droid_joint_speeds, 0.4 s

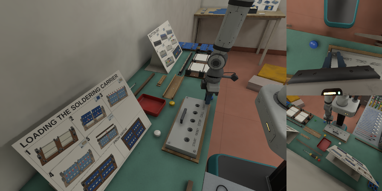R joints 11 30 142 0 7 159, 376 -59 849, 1 0 -100, -17 98 0, 17. Torso joints 539. Base. Camera 451 613 1370, 30 -73 -61, -94 -33 -6

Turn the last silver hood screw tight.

[0.01, -0.05, 0.00, 0.03, 0.05, -1.01, 0.84, 0.000, 0.000, 0.000, 0.000]
